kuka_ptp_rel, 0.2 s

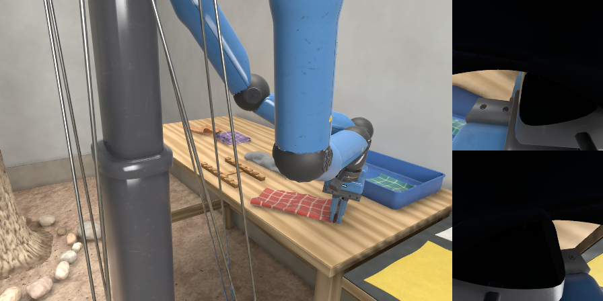R joints -20 0 87 5 -88 -13, 406 -78 14, -3 8 -100, 54 -84 -8, 9. L joints -31 26 52 -2 -83 -116, 490 -28 15, -6 7 -100, -53 84 9, 11. Torso joints 786. Base. Camera -291 -583 478, 52 79 -32, 84 -54 1

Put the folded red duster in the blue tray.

R: PTP_REL {A1 -0.90, A2 -0.59, A3 2.37, A4 -1.24, A5 -1.14, A6 1.02}
R: GRIP(5.0)
L: PTP_REL {A1 0.39, A2 -2.48, A3 5.70, A4 0.80, A5 -1.43, A6 -0.59}
L: GRIP(6.2)
